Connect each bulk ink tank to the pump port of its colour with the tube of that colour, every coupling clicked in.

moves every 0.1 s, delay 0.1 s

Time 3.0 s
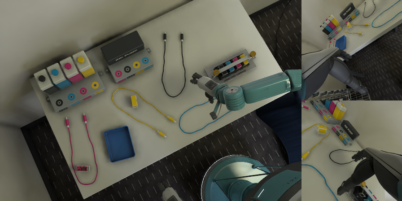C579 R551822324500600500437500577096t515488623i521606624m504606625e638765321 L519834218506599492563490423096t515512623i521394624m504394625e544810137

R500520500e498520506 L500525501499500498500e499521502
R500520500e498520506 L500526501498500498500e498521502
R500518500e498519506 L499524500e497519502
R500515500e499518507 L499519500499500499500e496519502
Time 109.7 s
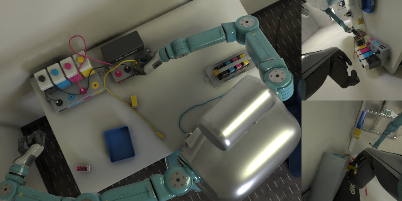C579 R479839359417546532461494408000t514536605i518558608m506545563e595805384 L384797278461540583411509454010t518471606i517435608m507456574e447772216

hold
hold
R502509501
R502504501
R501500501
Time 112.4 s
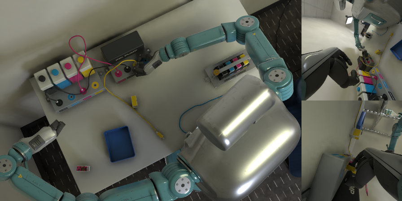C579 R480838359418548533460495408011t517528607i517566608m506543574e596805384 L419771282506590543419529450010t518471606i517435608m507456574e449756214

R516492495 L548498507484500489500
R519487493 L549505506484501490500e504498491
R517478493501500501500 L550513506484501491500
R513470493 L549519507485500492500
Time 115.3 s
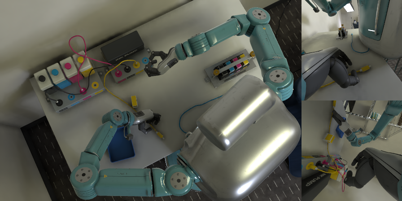C579 R493802349418547533460495408011t518528607i518565608m506543574e602797388 L500847288539582459428500431010t518471606i517435608m507456574e444772235

L513507484500497499500
L512509486500497499500
L509510489e501508489
L506511493e501511493
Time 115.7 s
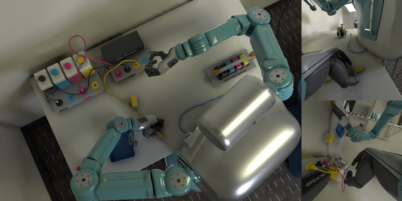C579 R493802349418547533460495408011t518528607i518565608m506543574e602797388 L506850282542582461432500427010t518471606i517435608m507456574e444774230

L503510497
L501507499
L500504500
hold
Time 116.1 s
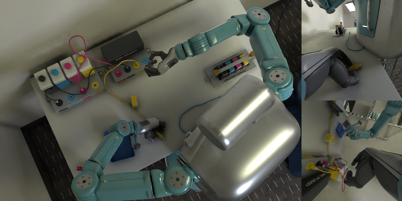C579 R493802349418547533460495408011t518528607i518565608m506543574e602797388 L507854281542582460431500427010t518471606i517435608m507456574e444777229

hold
L500499500t500497500i500503500
Lt500495500i501505500
L500499500i501505500
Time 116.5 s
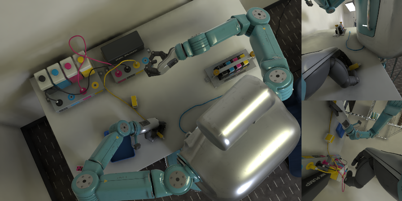C579 R493802349418547533460495408011t518528607i518565608m506543574e602797388 L507853281542582461431500427009t518470606i518436608m507456574e444777229

Li501505500
Lt500498500i500505500
Lt500499500i500503500
Lt501495497i501507496m500500499
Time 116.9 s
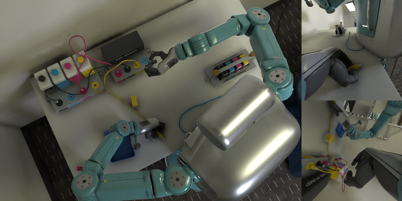C579 R493802349418547533460495408011t518528607i518565608m506543574e602797388 L507853281542582460431500427003t518467607i518441609m507456574e444777229

Lt502487492i503514491m500500497
Lt502481489i504519487
Lm500500497
Lt502481489m500500497
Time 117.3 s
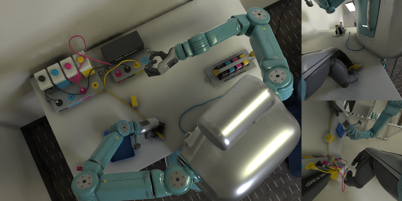C579 R493802349418547533460495408011t518528607i518565608m506543574e602797388 L507853281542582460431500427001t518466606i519443608m507456571e444777229

Lt502485491i503516490m500500497
Lt501489494i502512493m500500497
Lt501492496i502510495m500500497
Lm500500497
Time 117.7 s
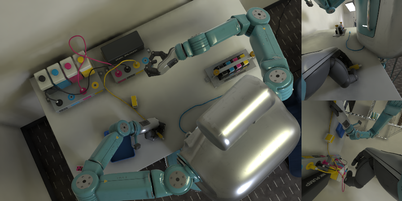C579 R493802349418547533460495408011t518528607i518565608m506543574e602797388 L507853281542582460431500427001t518466606i518443608m507456568e444777229

Lm500500497
hold
L500497500m500499498
L497485502501500501500
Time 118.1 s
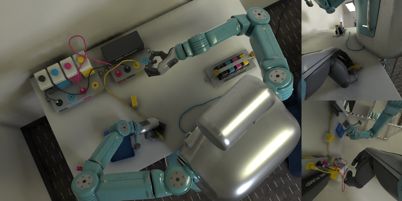C579 R493802349418547533460495408011t518528607i518565608m506543574e602797388 L507853281542582460431500427002t518466607i520443609m507456565e444776229

L493471505503500503500
L488461509507501506500
L484458512511502508500t501490495i500510494m500500499
L480458515513503510500
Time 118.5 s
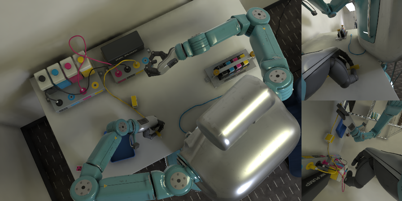C579 R493802349418547533460495408011t518528607i518565608m506543574e602797388 L503840284536587467431501428002t518466607i520443609m507455564e445769223

L477458517514503511500t501488493i501512492
L474458519514503511500t501487493
L472460521514503510500t501486492i503513491
L470462523514503510500t501484491i503515490
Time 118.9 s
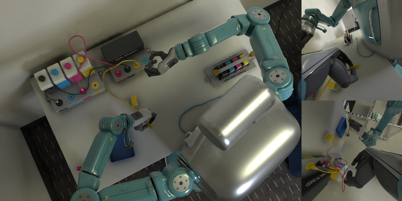C579 R493802349418547533460495408011t518528607i518565608m506543574e602797388 L492823292521597485427505431002t518466606i518443608m507455563e447762217

L469464523514503511500t502483490i504517489
L468467524515503511500t502481488i504518487
L468469525515503511500e502489502
L467472525515502511500
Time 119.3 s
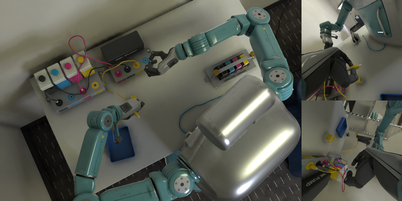C579 R493802349418547533460495408011t518528607i518565608m506543574e602797388 L478808303505600506423508436002t518466606i518443608m507455563e447758217

L467476525515502512500t502483490i504517488
L467480525515503512500t501487493i503514491m500499499
L467484525515503512500t501491495i502510494
L467490524515502511500i502509494
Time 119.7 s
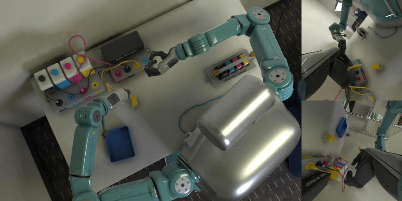C579 R493802349418547533460495408011t518528607i518565608m506543574e602797388 L463797315489595528419508442002t518466606i518443608m507455562e447756220

L468495524515502511500
L469501523515503512500
L470509522515503512500
L472519520516502511500i502510494m500500501
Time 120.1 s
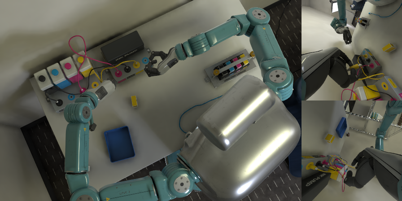C579 R493802349418547533460495408011t518528607i518565608m506543574e602797388 L449796326476584549416507447002t518466606i518443608m507454562e446760222

L475527518515502511500t500490495i502511493
L478537515514502511500t501488494i503513492
L483545513513502510500t501486492i503515490
L488549508510502508500t502484491i504516489
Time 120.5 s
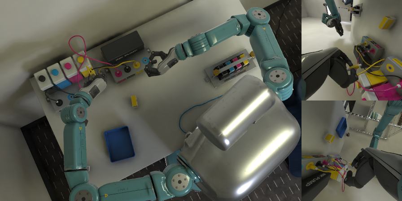C579 R493802349418547533460495408011t518528607i518565608m506543574e602797388 L438808335467567566413505451002t518466606i518443608m507454563e445770224

L492547505507501506500t502482490i504518488
L496539503t502483490i504517488
L499531501502500501500t501487493i503514491m500500499
L499520500t500491496i502510494e501508503
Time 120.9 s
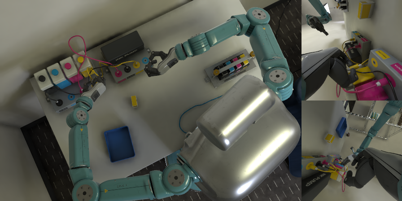C579 R493802349418547533460495408011t518528607i518565608m506543574e602797388 L435827337463559572412503453002t518466606i518443608m507454563e445781225

L499512500t500492496i502509494e500503503
L500505501
hold
L500500500
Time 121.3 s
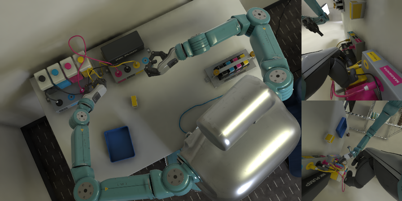C579 R493802349418547533460495408011t518528607i518565608m506543574e602797388 L435831337463558573412504453002t518466606i518443608m507454562e446782226

L500500500
hold
hold
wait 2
L500500499500500502500
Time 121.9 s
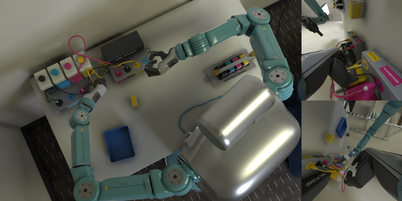C579 R493802349418547533460495408011t518528607i518565608m506543574e602797388 L435831337463558573412504453002t518466606i518443608m507454562e446782226

L499501498500500504500
L499505498500500504500
L500509499
L500509500
